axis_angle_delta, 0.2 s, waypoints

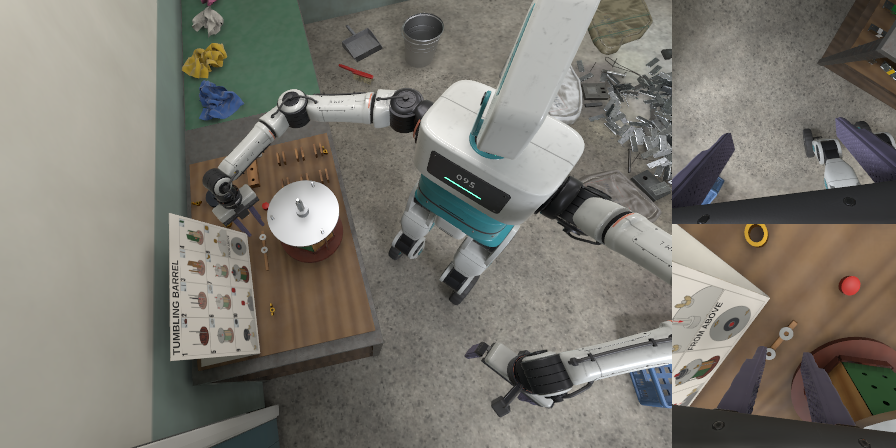R 516 -490 119, 2 13 -99, -99 14 0, 44. L 428 311 240, 0 0 -100, 0 -100 0, 128. Base. Camera 618 91 1163, -25 -32 -91, -65 76 -10

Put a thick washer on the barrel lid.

right position: 0.0 -0.1 -3.9; rotation: -0.04 -0.98 -0.18 0.3
left position: 0.0 0.0 0.0
base: 0.0 0.0 0.0
